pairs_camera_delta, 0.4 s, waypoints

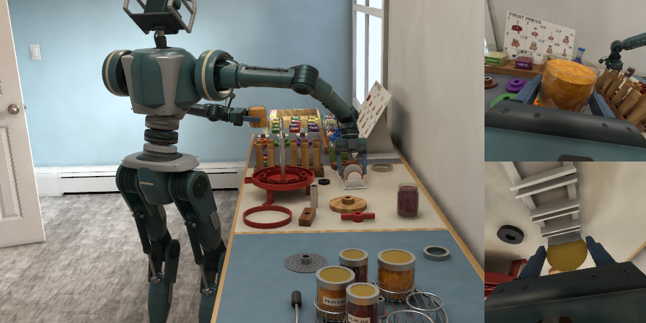R 402 37 2119, 5 99 -15, 100 -5 -2, 77. L 76 -192 2536, 97 11 -22, -25 28 -93, 81. Base. Camera 699, -5 -96 -28

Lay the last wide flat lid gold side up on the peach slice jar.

R: position x=-5 y=-52 z=-7 rotation rx=+1.5 ry=-0.6 rz=+0.0 grip=-5 | L: position x=+0 y=-1 z=-1 rotation rx=+0.0 ry=+0.0 rz=-0.2 grip=-10 | base forward=+0 left=+0 turn_left=+0.0
